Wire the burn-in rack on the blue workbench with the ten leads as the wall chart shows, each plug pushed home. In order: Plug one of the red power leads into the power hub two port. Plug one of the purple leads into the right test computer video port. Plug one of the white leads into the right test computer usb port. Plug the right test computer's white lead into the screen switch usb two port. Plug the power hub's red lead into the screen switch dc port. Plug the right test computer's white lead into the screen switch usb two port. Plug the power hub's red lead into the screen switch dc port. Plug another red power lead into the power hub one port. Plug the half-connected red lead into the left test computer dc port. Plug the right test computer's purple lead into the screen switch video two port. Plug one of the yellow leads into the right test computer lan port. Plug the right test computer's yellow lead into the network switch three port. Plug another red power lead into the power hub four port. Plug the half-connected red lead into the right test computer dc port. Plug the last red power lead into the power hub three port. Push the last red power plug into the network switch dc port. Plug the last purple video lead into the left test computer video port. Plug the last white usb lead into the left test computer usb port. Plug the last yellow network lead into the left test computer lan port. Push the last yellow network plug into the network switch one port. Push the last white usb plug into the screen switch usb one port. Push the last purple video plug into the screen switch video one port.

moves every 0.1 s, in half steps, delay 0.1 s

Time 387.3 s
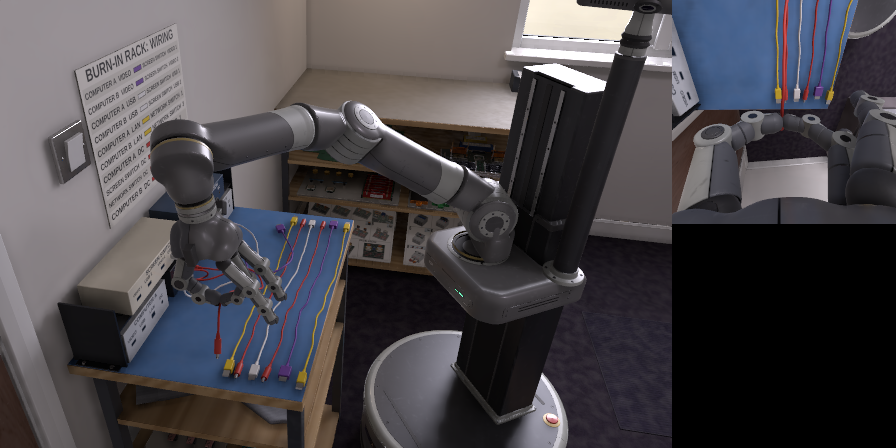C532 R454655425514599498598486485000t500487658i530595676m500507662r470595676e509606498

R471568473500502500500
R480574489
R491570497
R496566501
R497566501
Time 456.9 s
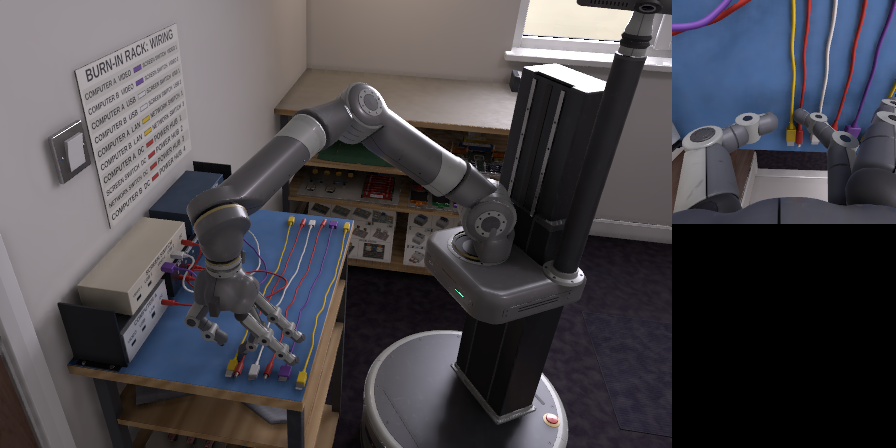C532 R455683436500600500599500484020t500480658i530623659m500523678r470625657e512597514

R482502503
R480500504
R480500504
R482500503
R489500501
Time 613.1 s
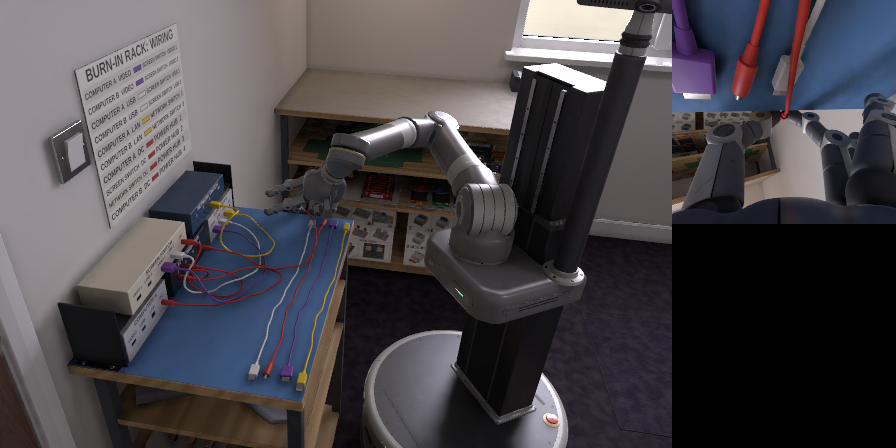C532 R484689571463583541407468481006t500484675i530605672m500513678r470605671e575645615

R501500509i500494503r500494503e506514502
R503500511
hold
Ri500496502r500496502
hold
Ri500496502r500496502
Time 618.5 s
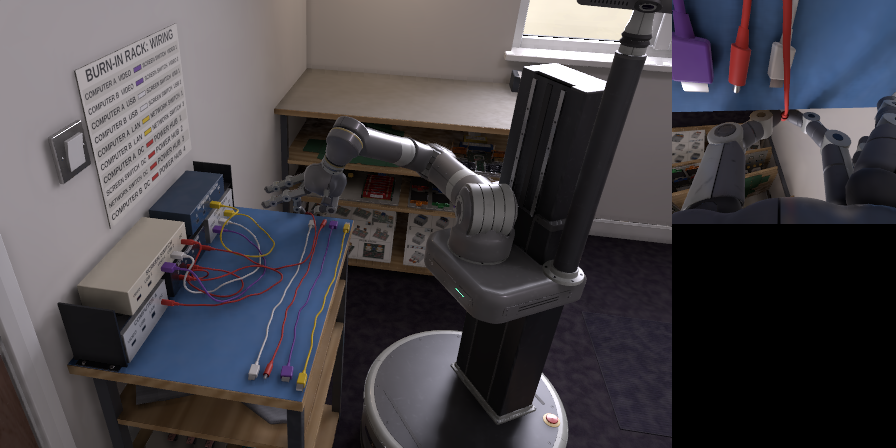C532 R484690572464591522407465494004t500486675i530617663m500513677r470617663e577670614

Rt500534480i500492506r500492506
Rt500533480i500492505r500492506
Ri500492505r500492505
Ri500492505r500493504
Ri500515489r500515488
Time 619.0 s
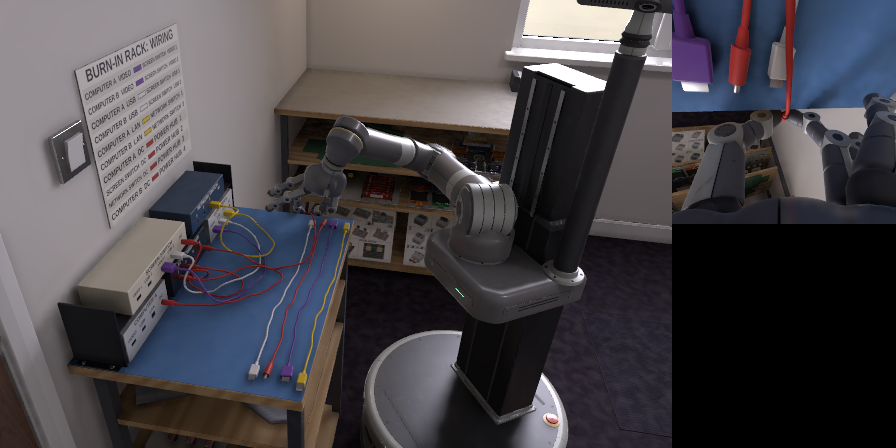C532 R484690572464591522407465494004t500486675i530606671m500513677r470606671e577670614

Ri500519486r500519486
Ri500518486r500517486
hold
hold
Rr500505496
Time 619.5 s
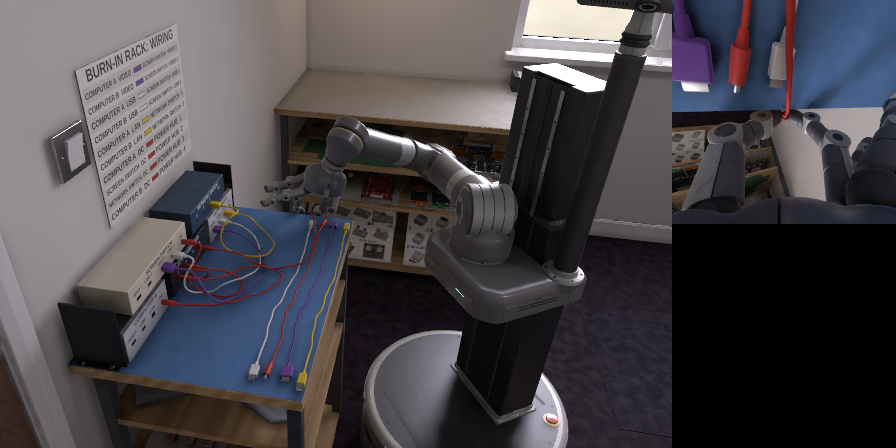C532 R484690572464591522407465494004t500486675i530626656m500513677r470621660e577670614

hold
hold
hold
hold
R499478497501502498500e492464504
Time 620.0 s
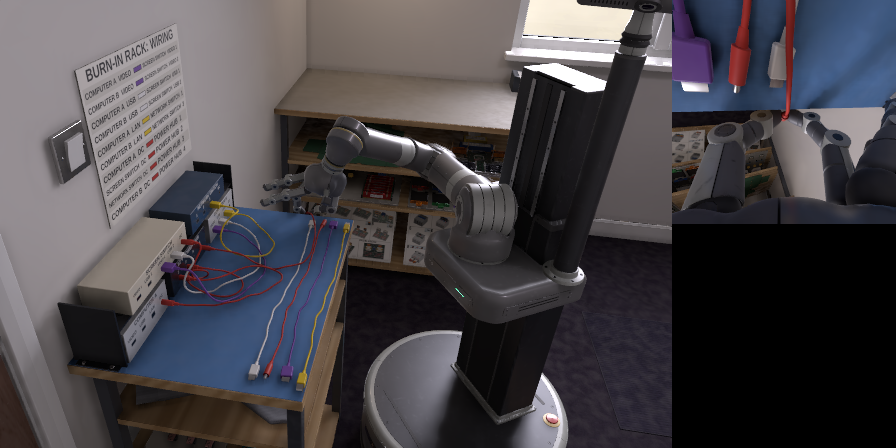C532 R484690572464591522407465494004t500486675i530626656m500513677r470627654e577670614

R499452497502502494500e485424506
R497432495505500491500
R496424494508498490500e482378496
R488428492512488489500e487374489
R478438489517476493500
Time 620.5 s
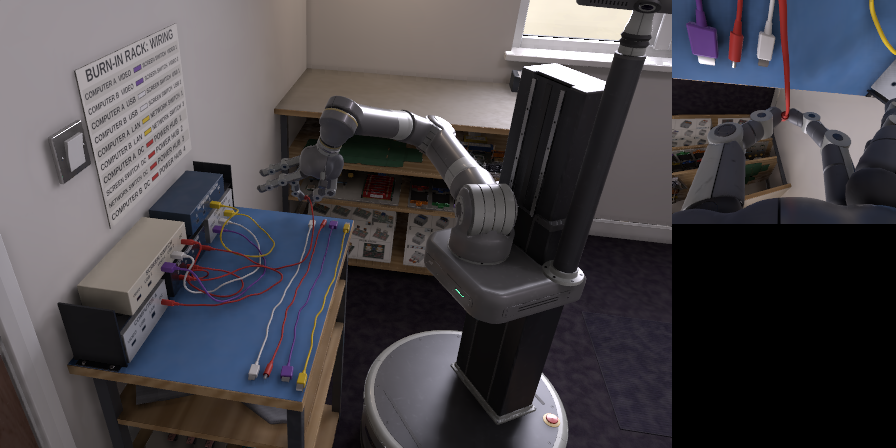C532 R483673571471591528404473489004t500486675i530626656m500513677r470627654e573642614

R470464488517466499500
R468490489518458504500
R467502491519454506500
R465504491518454510500e506530506
R467502491515454511500e511544510
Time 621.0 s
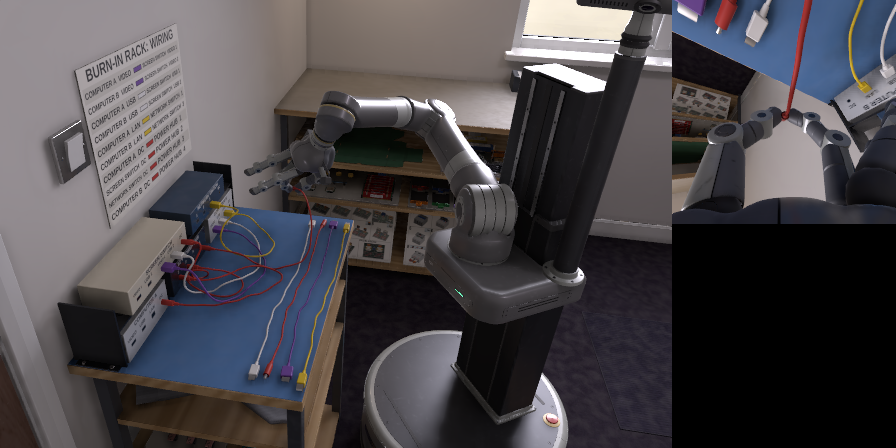C532 R474669567457585530418476449004t500486675i530626656m500513677r470627654e571638613

R467502491515454513500e516548509
R467502491514456515500e520550509
R467504491511456516500e523560508
R467504491511454516500
R466502493511454518500e513602500
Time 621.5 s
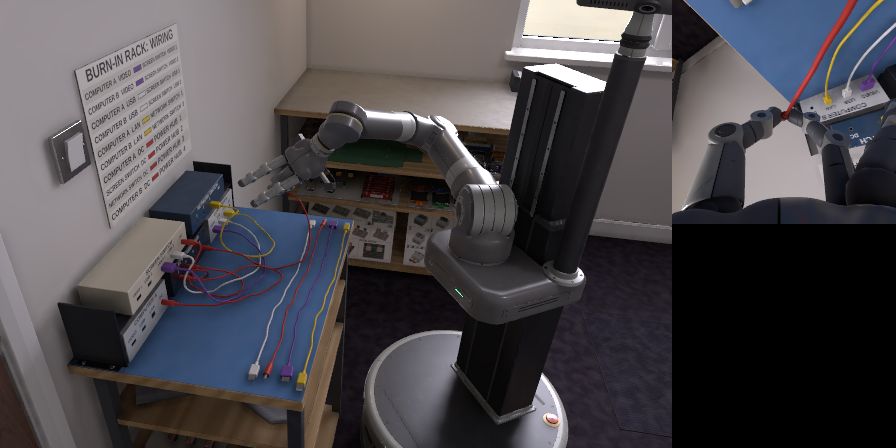C532 R464669565436575517451477416004t500486675i530626656m500513677r470627654e576652615

R465502492506454519500e504626493
R464508494504456518500e510618489
R461518496507464517500e507594485
R455528496505472516500
R458536494504484512500
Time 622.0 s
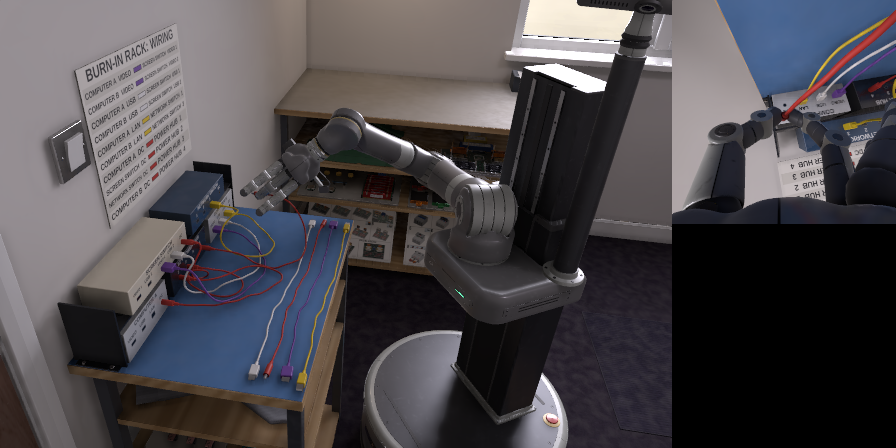C532 R451674562422563493491478403004t500486675i530626656m500513677r470627654e577680612

R467538498
R473534498503500503500
R477530499503502503500
R487518500e496516494
Re496512494
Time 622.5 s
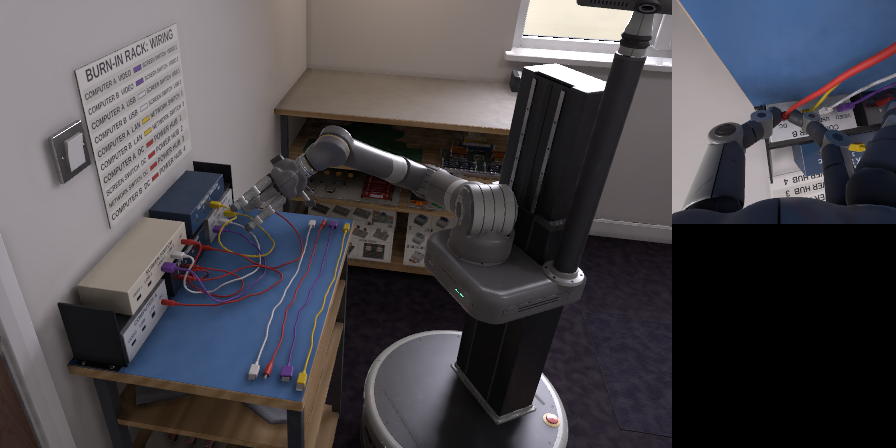C532 R446681562421561494492480402004t500486675i530626656m500513677r470629653e575686610

hold
hold
hold
R494500500507500498500
R487500500513498498500
R483502501514498496500
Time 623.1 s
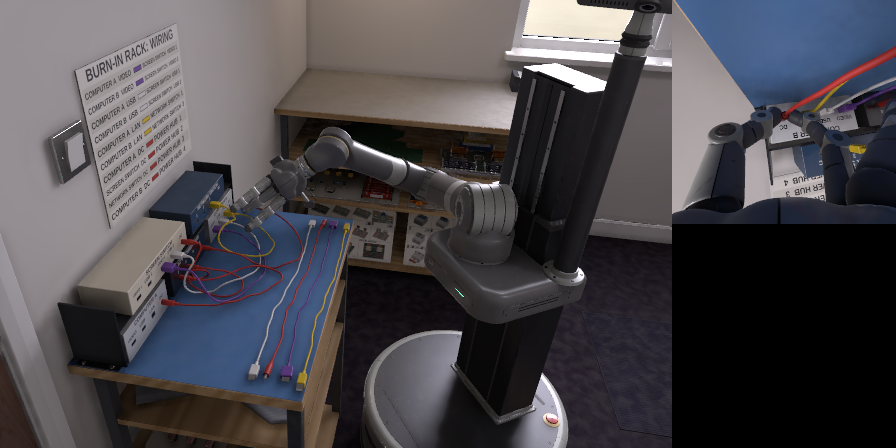C532 R445681562421561496492483402004t500486675i530626656m500513677r470629653e574684610

R481502500513500498500
R479502499509500499500
R478504503
R476504503
R476506503
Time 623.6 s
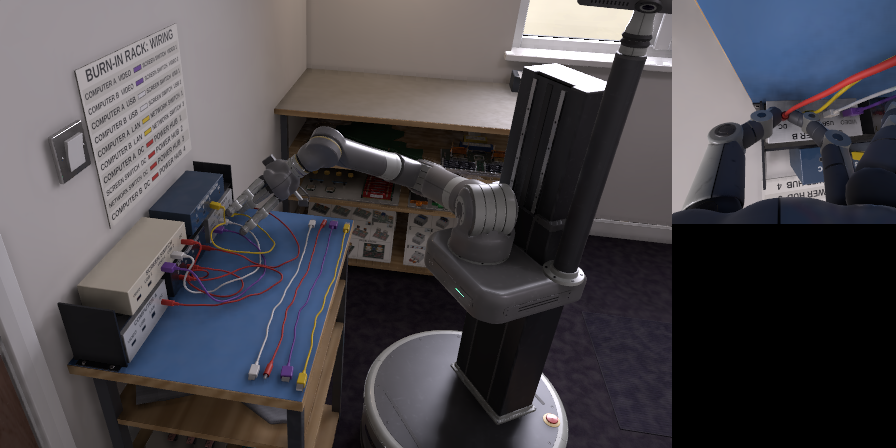C532 R440681563421561497495489401004t500486675i530626656m500513677r470633649e571681611

R473506504
R469506504
R472506503
hold
hold
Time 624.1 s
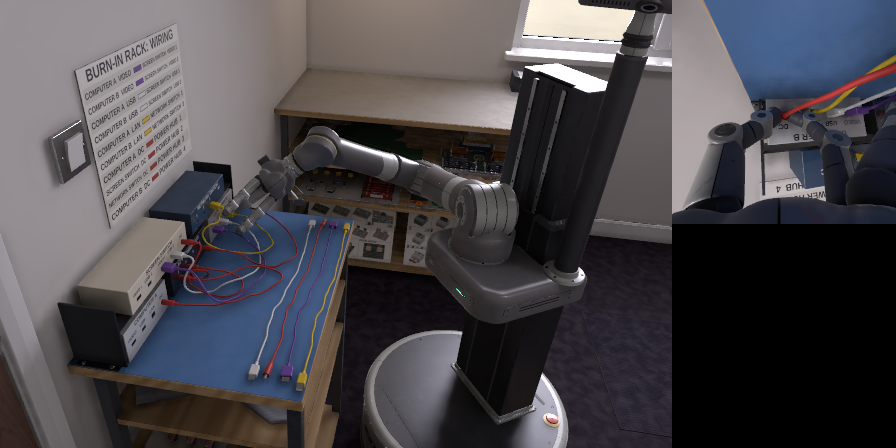C532 R438681563421561495498489401004t500486674i530626655m500513677r470634647e570682610

R487504502e477484499
R494504500e481484500
R498502499e486476504
R503500499e490474505
Re487478502
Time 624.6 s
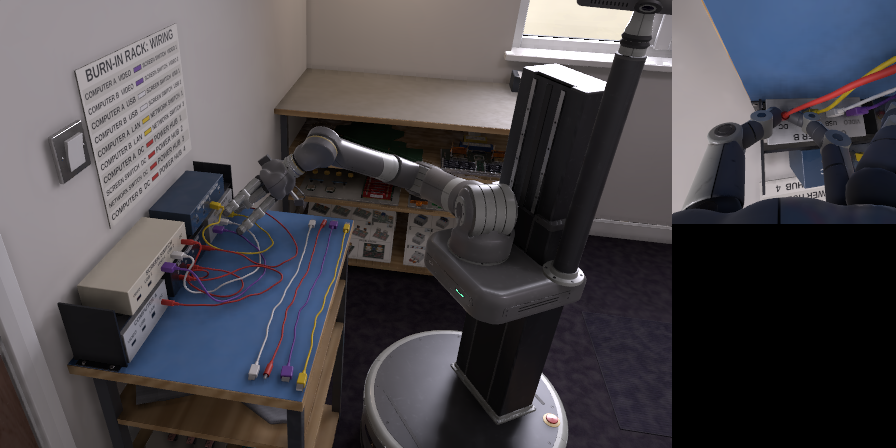C532 R438681563420560495497489401004t500486674i530626655m500513678r470634647e570682610

hold
hold
hold
Rt500492502i500499501m500498498r500489511
R501500498t500491502m500507501r500487513
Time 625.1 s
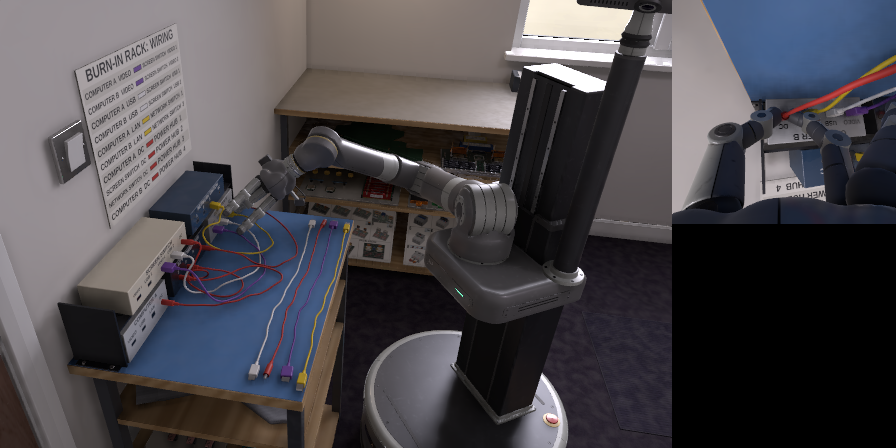C532 R439681563421561496497489401005t500485675i530626655m500513678r470633649e570682610

Rt500491502m500508501r500486513
Rt500493501i500499501m500508501r500488511
R503496499t500499500m500506500r500488510
R512482496t500502500r500496504
R530468493m500504501r500504497
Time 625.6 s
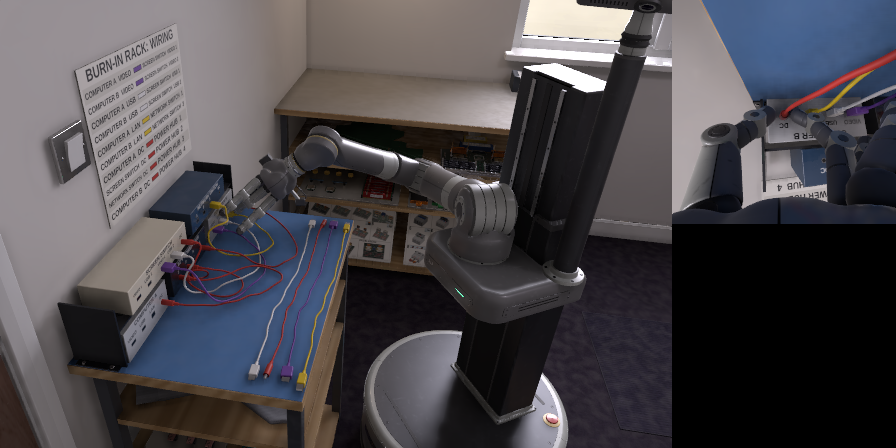C532 R441678562421562499494490401021t500478676i530625657m500522678r470620662e570679611

R546460494m500499501r500506495e522472511
R556452489502502494500m500497500r500502499e515458511
R562444485503502484500m500496500r500503497e506428515
R556446483503502472500
R542450482502504461500
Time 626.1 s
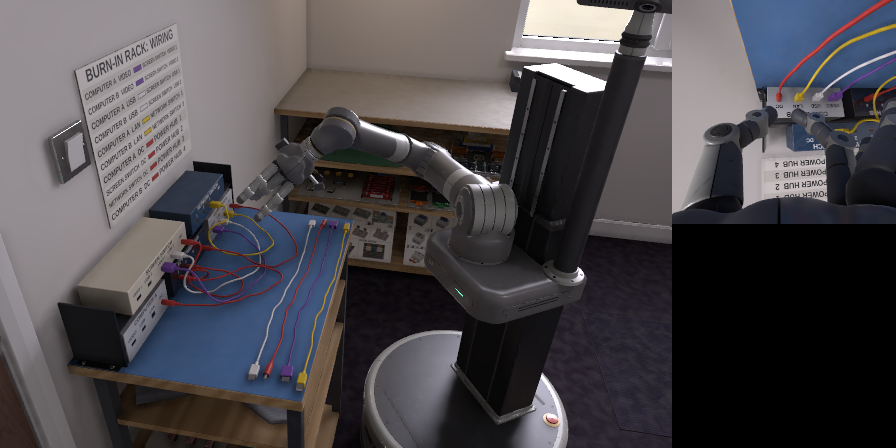C532 R455666560429570502491493401017t500479676i530625657m500519678r470624658e572662614

R528454480504506457500
R523458480503506459500e451378477
R518466485501506465500
R512476489500504475500
R508486494501504485500
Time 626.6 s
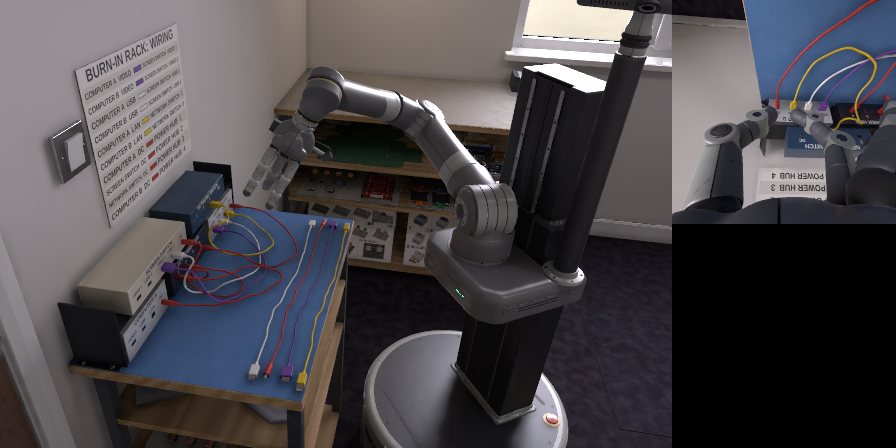C532 R462657555456589506485499401017t500479676i530625657m500519678r470625657e562633610

R505494497500502494500
R500498500501500498500
hold
hold
Rt500497501m500503501
Rt500480506m500520505
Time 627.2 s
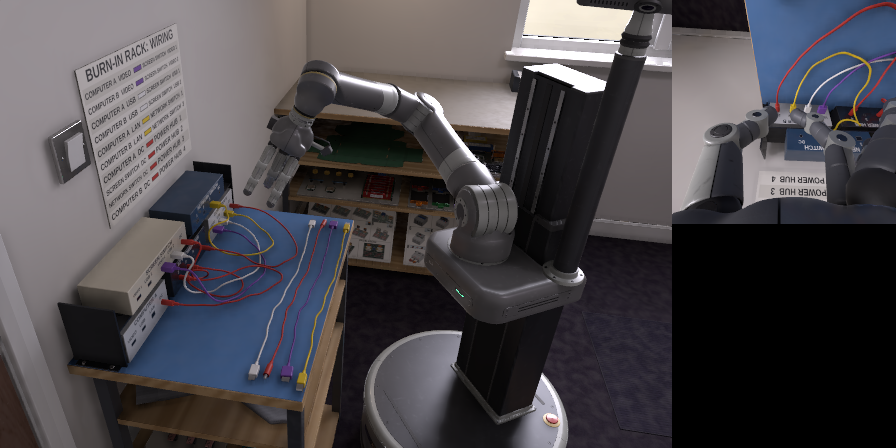C532 R462656555458591507484500401020t500478677i530625657m500521679r470625657e561631609

Rt500459507m500546506
Rt500441501m500561500
Rt500447495m500551494
hold
Rt500481494
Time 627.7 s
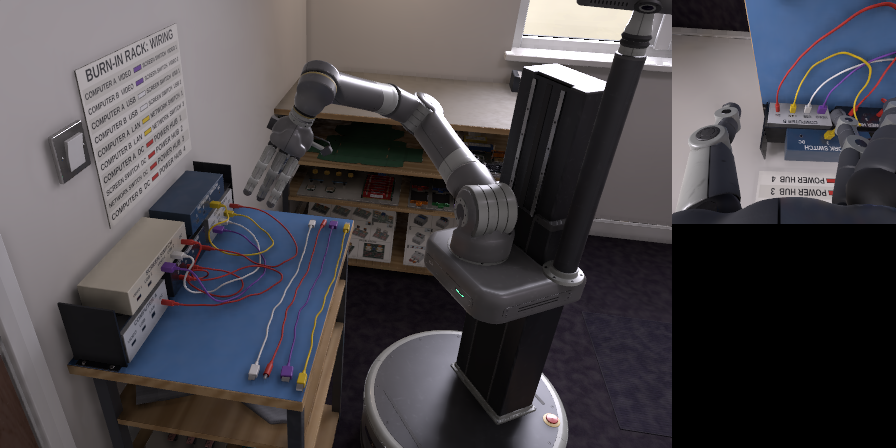C532 R462656555458591507484500401147t500416679i530625657m500586680r470625657e561631609

hold
hold
R503500480499494497500t500506499m500492500
R504502457499486496500t500511499m500488500
R506502439497478495500t500510499m500489499e470504490
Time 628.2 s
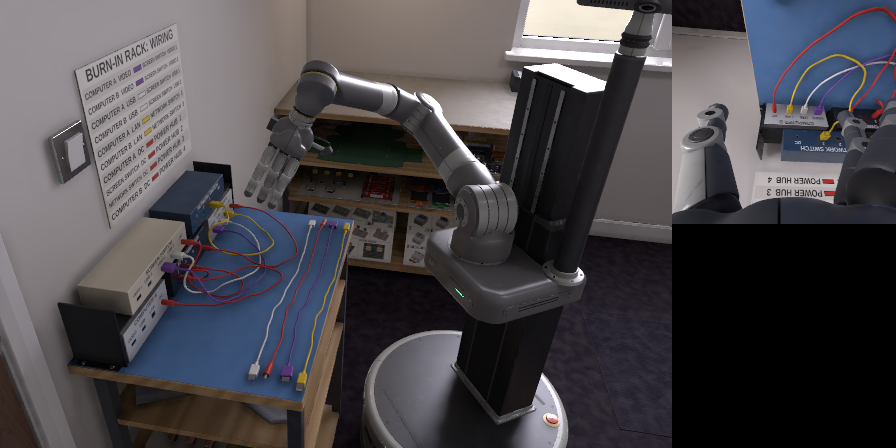C532 R463656551459591505489500401144t500415677i530625657m500582679r470625657e559630608

R508502425498474493500t500509499m500490499e458506486
R507502416499470491500t500507500m500489500e452498480
R507504410499468491500t500507500m500488500e449494475
R508504412497468491500t500507500m500488500e448496472
R508502412497470491500t500507500m500488500e447496470
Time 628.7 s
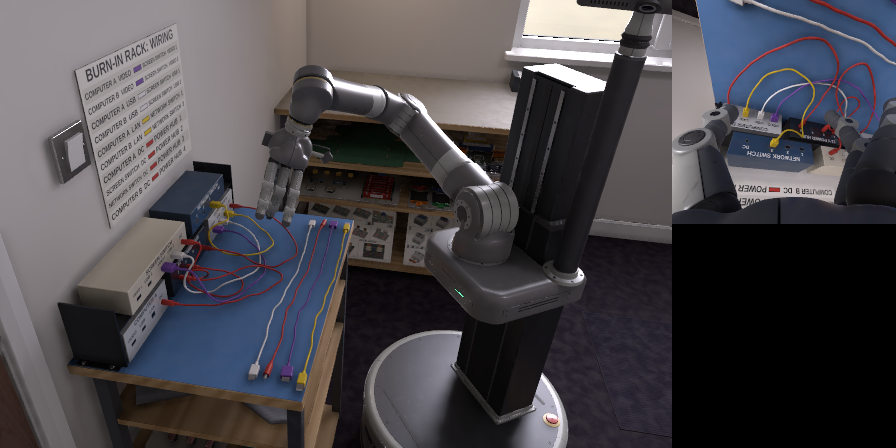C532 R465657527467594493517498402115t500427676i530625657m500564678r470625657e546630602

R507502410499470491500t500507499m500488500e444496467
R507504410501468492500t500508499m500488500e442492460
R507506410501468492500t500509500m500488498e443490456
R509506410501468490500t500509500m500488492e444492454
R508506412501468490500t500510500m500488487e443494449
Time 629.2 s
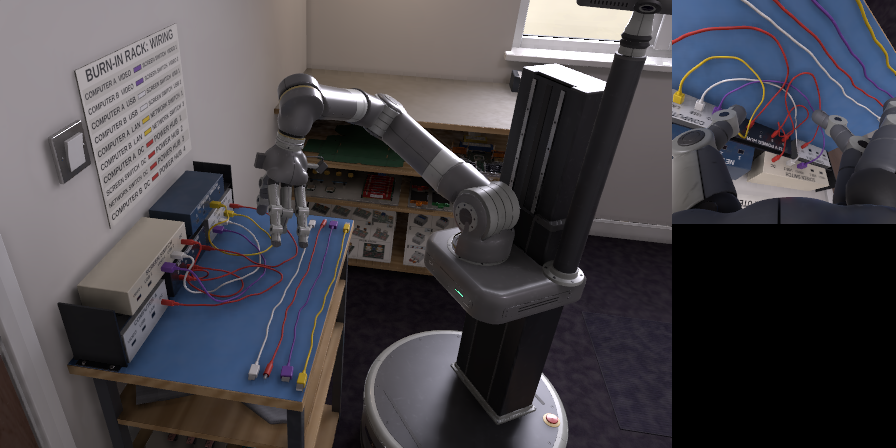C532 R468658500481597485548496413080t500439676i530625657m500542673r470625657e530627590

R507508410501468492500t500510500m500488485e444494446
R507510410501470492500t500510500m500489490e446492440
R509510410503470492500t500510497m500490495e447492436
R509512410503468492500t500512490m500491498e451492433
R507514410503468492500t500512486m500487500e452492427
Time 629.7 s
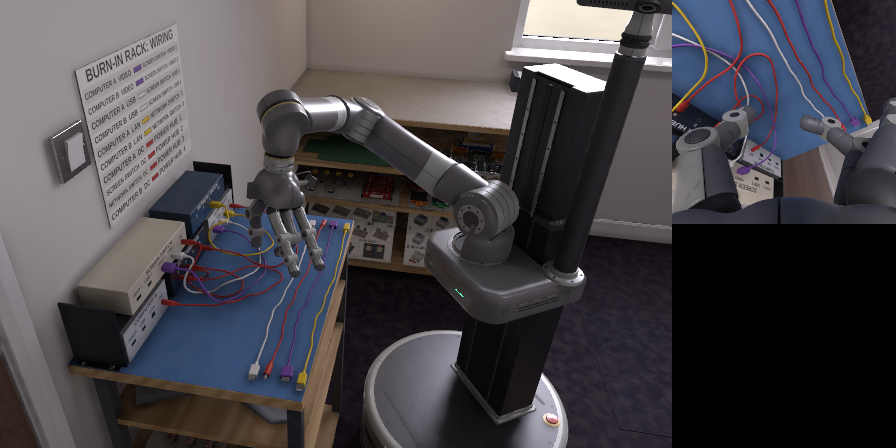C532 R470661477492598484570494429051t500454673i530625657m500527660r470625657e515624573

R507516410504470493500t500512485m500495500e456492424
R509516410504470493500t500510490m500495500e459490419
R509516410504470495500t500508495m500497500e463494416
R508516412506470496500t500506499e468494413
R509516410506468496500t500505501m500498500e471492408
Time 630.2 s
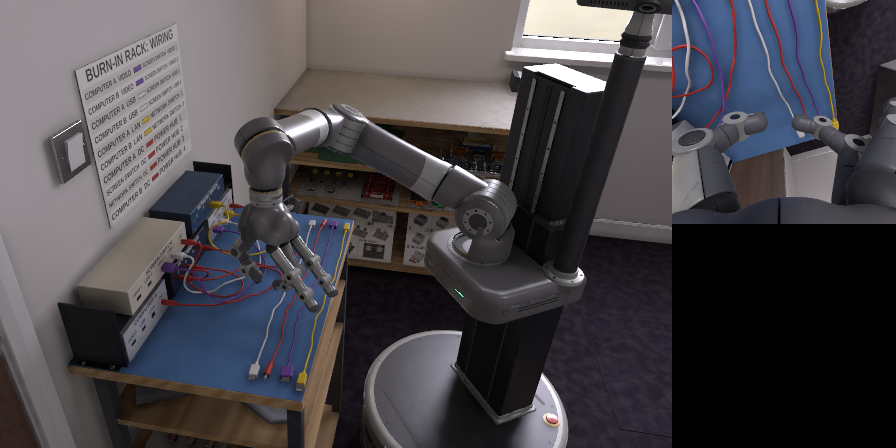C532 R472666452503599489587492452027t500469657i530625657m500519660r470625657e504621549

R509516410506468496500t500507501e477492404
R509516410506470496500t500506500e482494401
R508518412505470497500t500506500e487498401
R507526429505476497500t500505500
R504536449503482499500t500505500
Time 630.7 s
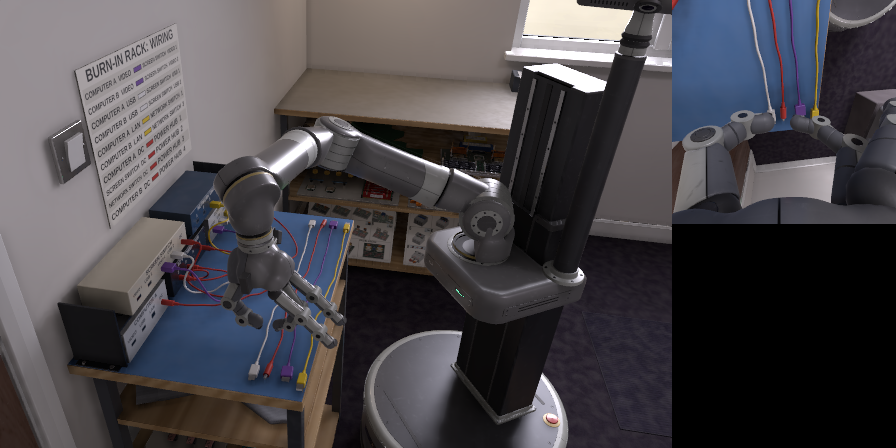C532 R475671429510599498597489478018t500477658i530625657m500518660r470625657e500619522

R502538475t500502499i500498502m500495498r500498502
R500534494499498502500t500502500i500500501m500499500r500500501
R499518502t500501500
Rt500501500
hold
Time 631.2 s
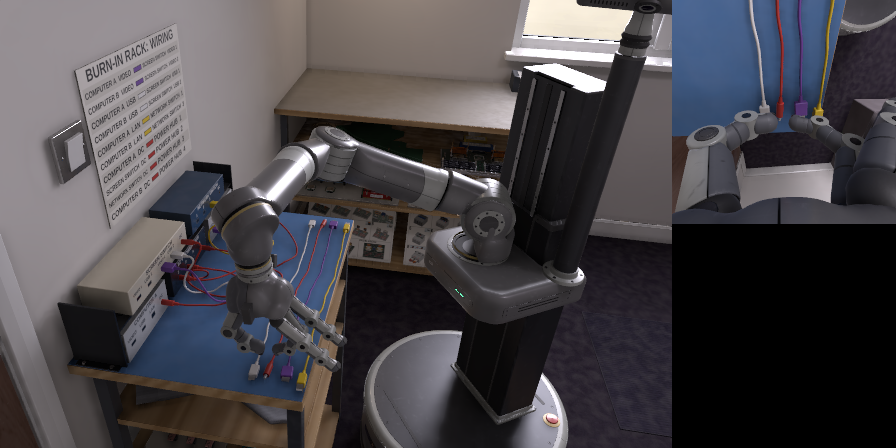C532 R475678425510599498598490482014t500480658i530624658m500516660r470624658e499622519

Ri500501499m500501500r500501499
hold
Rr500502498
Ri500502498
hold
R501502503
R503512516
R504526533500498500500e494520536
R504534539e494526544
